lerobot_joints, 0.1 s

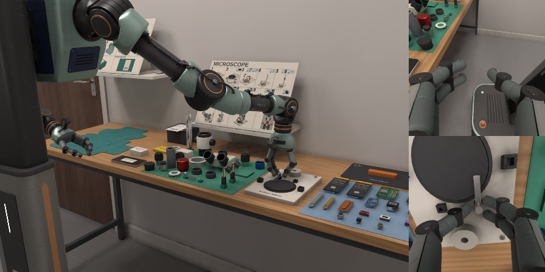R joints 27 38 44 35 -81 -108, 470 -584 40, -3 3 -100, 16 99 2, 16, tips 0 -17 146, 12 16 147, -12 16 147. L joints -36 17 115 77 -78 -7, 217 92 102, 0 -88 -47, -100 0 0, 30, tips 0 24 145, 12 -23 146, -12 -23 146. Torso joints 803. Base. Camera -751 -976 532, 84 47 -27, 48 -87 -3
{"right_j1.pos": 27.1, "right_j2.pos": 38.1, "right_j3.pos": 43.7, "right_j4.pos": 34.6, "right_j5.pos": -81.1, "right_j6.pos": -108.0, "right_grip.pos": 13, "right_thumb_x.pos": 0.0, "right_thumb_y.pos": -17.1, "right_thumb_z.pos": 145.8, "right_index_x.pos": 11.5, "right_index_y.pos": 16.2, "right_index_z.pos": 146.6, "right_middle_x.pos": -11.5, "right_middle_y.pos": 16.4, "right_middle_z.pos": 146.8, "left_j1.pos": -36.1, "left_j2.pos": 16.7, "left_j3.pos": 115.1, "left_j4.pos": 77.2, "left_j5.pos": -78.1, "left_j6.pos": -7.3, "left_grip.pos": 24, "left_thumb_x.pos": 0.0, "left_thumb_y.pos": 23.9, "left_thumb_z.pos": 145.2, "left_index_x.pos": 11.5, "left_index_y.pos": -22.9, "left_index_z.pos": 146.5, "left_middle_x.pos": -11.5, "left_middle_y.pos": -22.9, "left_middle_z.pos": 146.5, "t1.pos": 803.3, "forward.pos": 0.0, "left.pos": 0.0, "turn_left.pos": 0.0}

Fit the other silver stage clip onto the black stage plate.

{"right_j1.pos": 26.2, "right_j2.pos": 38.5, "right_j3.pos": 45.9, "right_j4.pos": 35.1, "right_j5.pos": -82.3, "right_j6.pos": -107.3, "right_grip.pos": 13, "right_thumb_x.pos": 0.0, "right_thumb_y.pos": -18.1, "right_thumb_z.pos": 145.8, "right_index_x.pos": 11.5, "right_index_y.pos": 16.6, "right_index_z.pos": 146.6, "right_middle_x.pos": -11.5, "right_middle_y.pos": 17.3, "right_middle_z.pos": 146.8, "left_j1.pos": -36.1, "left_j2.pos": 16.7, "left_j3.pos": 115.1, "left_j4.pos": 77.2, "left_j5.pos": -78.1, "left_j6.pos": -7.4, "left_grip.pos": 23, "left_thumb_x.pos": 0.0, "left_thumb_y.pos": 23.7, "left_thumb_z.pos": 145.1, "left_index_x.pos": 11.5, "left_index_y.pos": -22.6, "left_index_z.pos": 146.5, "left_middle_x.pos": -11.5, "left_middle_y.pos": -22.6, "left_middle_z.pos": 146.5, "t1.pos": 803.3, "forward.pos": 0.0, "left.pos": 0.0, "turn_left.pos": 0.0}
